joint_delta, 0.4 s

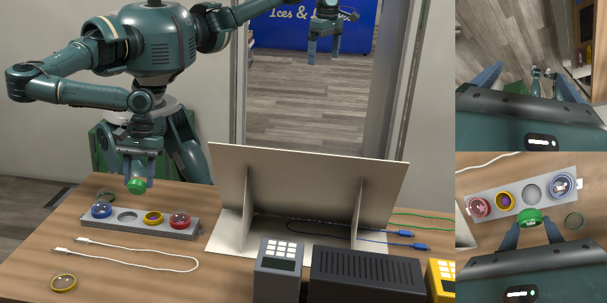R joints 80 70 -89 115 -112 87 102, 427 -365 870, 15 -23 -96, -83 -56 1, 50. L joints 126 45 -113 82 -66 97 -147, 500 290 1095, 0 0 -100, 0 -100 0, 110. Torso joints 351. Base. Camera 1387 -964 1492, -65 62 -43, 69 73 1

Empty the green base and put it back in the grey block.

R458425443605297591690498 L500500500501500500501500 B500500500
